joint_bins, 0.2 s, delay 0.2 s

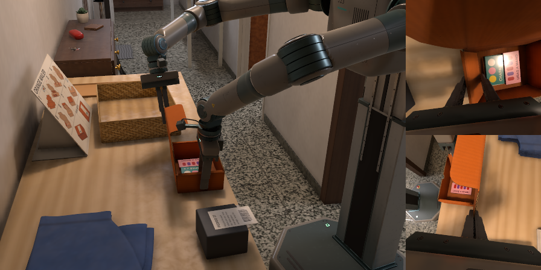R joints 73 44 -86 82 97 -68 -42, 670 -235 137, -1 37 -93, 97 -23 -10, 2. L joints 87 11 -126 82 91 -46 59, 634 18 32, 6 -12 -99, -23 -97 10, 41. Torso joints 797. Base. Camera 1075 1109 788, -33 -83 -45, -93 37 0

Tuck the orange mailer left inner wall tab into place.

128 128 128 128 128 128 128 0 129 130 129 132 124 127 131 36 128 128 128 128
